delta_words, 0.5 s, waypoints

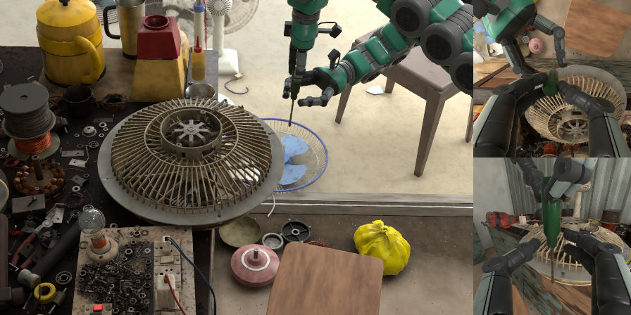R 167 995 1308, -77 -2 -64, -64 -4 77, 32, tips 0 -25 146, 12 24 147, -12 24 147. L 164 923 1303, -3 100 3, -2 3 -100, 11, tips 0 15 145, 12 -13 146, -12 -13 146. Camera 1163, 2 67 74, 100 -3 0

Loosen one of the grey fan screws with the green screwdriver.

R down 2 tipaway 0 close 12t500506500i500493500m500493500 L right 0 close 11t500474486i500521491m500521490
